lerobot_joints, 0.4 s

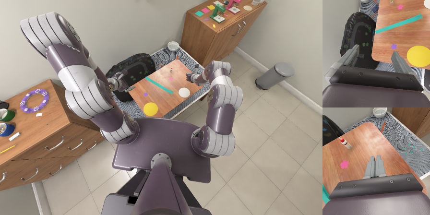R joints 2 65 29 66 144 33 15, 646 -142 312, 72 29 -64, 37 -93 0, 5. L joints 36 20 25 134 -52 -42 143, 397 286 478, 66 -17 -73, -64 -64 -43, 94. Torso joints 721. Camera -2 8 1101, 36 5 -93, 14 -99 0
{"right_j1.pos": 2.4, "right_j2.pos": 64.5, "right_j3.pos": 29.3, "right_j4.pos": 66.1, "right_j5.pos": 144.3, "right_j6.pos": 33.0, "right_j7.pos": 15.2, "right_grip.pos": 6, "left_j1.pos": 35.7, "left_j2.pos": 20.0, "left_j3.pos": 24.7, "left_j4.pos": 133.8, "left_j5.pos": -51.8, "left_j6.pos": -42.0, "left_j7.pos": 143.1, "left_grip.pos": 100, "t1.pos": 720.7}

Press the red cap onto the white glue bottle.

{"right_j1.pos": 1.6, "right_j2.pos": 62.8, "right_j3.pos": 29.1, "right_j4.pos": 67.1, "right_j5.pos": 143.7, "right_j6.pos": 32.1, "right_j7.pos": 16.1, "right_grip.pos": 5, "left_j1.pos": 35.7, "left_j2.pos": 20.0, "left_j3.pos": 24.7, "left_j4.pos": 133.7, "left_j5.pos": -51.8, "left_j6.pos": -42.0, "left_j7.pos": 143.1, "left_grip.pos": 100, "t1.pos": 720.8}
